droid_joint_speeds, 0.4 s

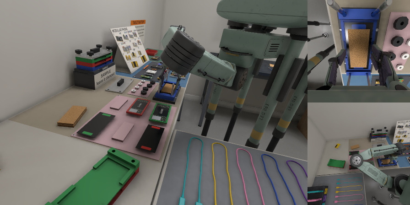R joints -18 107 68 142 -117 -89 7, 369 -233 55, 0 -1 -100, 72 -69 1, 69. Torso joints 605. Base. Camera 867 466 381, -45 -76 -46, -88 47 9

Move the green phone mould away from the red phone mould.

[-0.41, -0.06, -0.47, -0.23, -0.33, -0.44, 0.49, 0.13, -0.002, 0.000, 0.000, 0.000]
